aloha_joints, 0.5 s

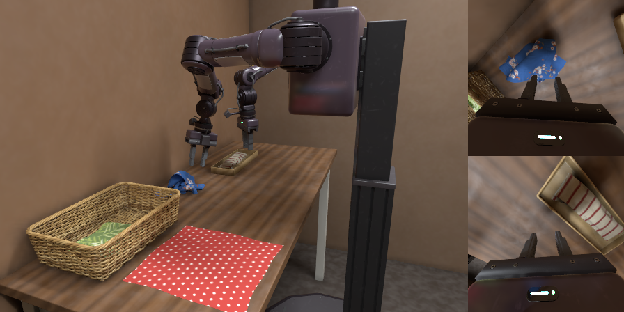R joints 92 59 -114 116 -70 -8 100, 390 -254 118, 0 0 -100, 71 -71 0, 37. L joints 90 -8 -117 66 -74 -1 128, 508 -22 102, 15 19 -97, -60 -76 -24, 35. Torso joints 782. Base. Camera -113 1038 489, 39 -88 -29, -92 -40 -3
[1.564, -0.136, -2.035, 1.158, -1.289, -0.019, 2.229, 0.32, 1.612, 1.036, -1.988, 2.023, -1.219, -0.145, 1.741, 0.34, 0.782, 0.000, 0.000, 0.000]

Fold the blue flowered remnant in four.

[1.535, -0.249, -2.145, 1.169, -1.291, -0.176, 2.237, 0.29, 1.612, 1.036, -1.988, 2.023, -1.219, -0.145, 1.741, 0.34, 0.782, 0.000, 0.000, 0.000]
